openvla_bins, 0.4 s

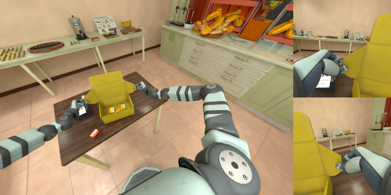R -91 -73 742, -83 21 52, 12 -84 52, 0, tips 13 34 104, 14 45 106, 5 38 53, -9 36 47. L -400 27 655, 41 -20 89, 80 54 -25, 0, tips 14 -36 103, 14 -47 104, 6 -38 53, -8 -36 47. Base. Head -24 49. Camera 685, 0 -66 -75

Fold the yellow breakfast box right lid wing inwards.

115 147 115 129 164 173 0 128 128 128 128 128 128 128 128 128 128 128 128 153 135 127 132 90 84 0 128 128 128 128 128 128 128 128 128 128 128 128 128 128 128 128 128
